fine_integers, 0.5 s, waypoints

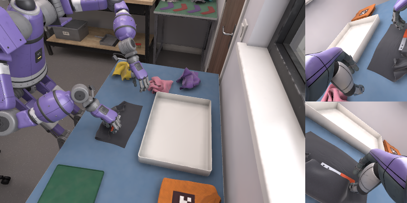R 488 -191 38, 2 0 -100, 100 -3 2, 23, tips 15 28 124, 21 66 125, 4 66 125, -12 67 121. L 545 62 88, 0 0 -100, -82 57 1, 39, tips 14 -20 124, 21 -74 125, 4 -74 125, -13 -75 122. Base. Camera 790 -712 762, -15 71 -69, 97 24 3
48836,-19061,3751,22462,21733,253,2277,1518,2818,12404,2088,6593,12515,419,6598,12500,-1201,6710,12136,54540,6219,8803,14538,-27829,-77,3940,1441,-1964,12408,2090,-7403,12516,423,-7405,12505,-1285,-7458,12184,0,0,0

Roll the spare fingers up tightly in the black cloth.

48752,-19062,2368,22554,21640,251,2272,1535,2812,12401,2088,6625,12520,416,6624,12503,-1203,6703,12140,54559,6210,8782,14540,-27829,-79,3951,1454,-1938,12410,2087,-7409,12514,426,-7412,12501,-1282,-7465,12180,1,14,3
